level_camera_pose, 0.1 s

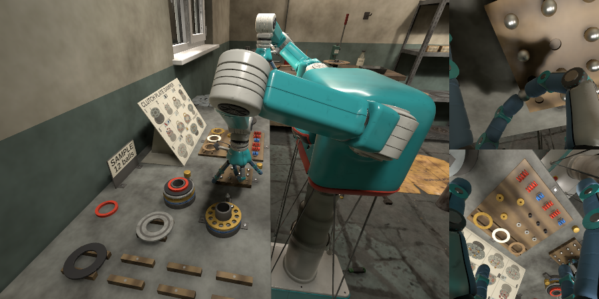R 163 214 993, 0 100 0, -12 0 -99, 126, tips 0 -72 123, 71 0 123, 0 71 123, -71 0 123. L 50 481 614, -1 100 -1, -29 1 96, 8, tips 0 11 110, 88 0 115, 0 -11 110, -88 0 115. Camera 1366, 0 51 86, 100 -1 0
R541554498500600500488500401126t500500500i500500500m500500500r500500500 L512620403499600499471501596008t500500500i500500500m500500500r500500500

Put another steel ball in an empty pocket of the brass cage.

L512616396494600498480501598000t500498498i497500502m500504497r501500501
